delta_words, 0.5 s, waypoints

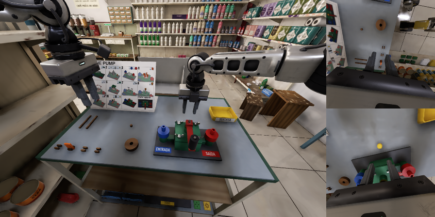R 120 314 386, 0 100 1, 100 0 -9, 36. L -224 184 284, 0 100 1, -17 0 -98, 26. Base. Head -3 38. Camera 452, 0 62 79, 100 0 0

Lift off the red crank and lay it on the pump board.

R left 15 up 35 near 75 tipaway 0 open 6 L up 1 B500500500 E500499
